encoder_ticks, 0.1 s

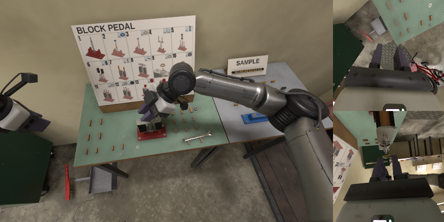R joints 75 29 -77 104 105 -62 142, 468 26 171, -18 68 -71, -97 -26 0, 20. L joints 90 70 -83 115 92 -87 5, 471 346 203, 13 -11 -99, -65 -76 0, 31. Torso joints 271. Base. Head -8 60. Camera 226 -10 604, 49 -7 -87, -14 -99 0
2905,2379,1177,3229,3239,1348,3669,20,3074,2839,1106,3357,3098,1060,2109,31,271,0,0,2048,1954,2732

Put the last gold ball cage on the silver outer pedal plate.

2901,2381,1176,3230,3236,1350,3667,18,3074,2840,1106,3357,3098,1060,2110,31,271,0,0,2048,1954,2732
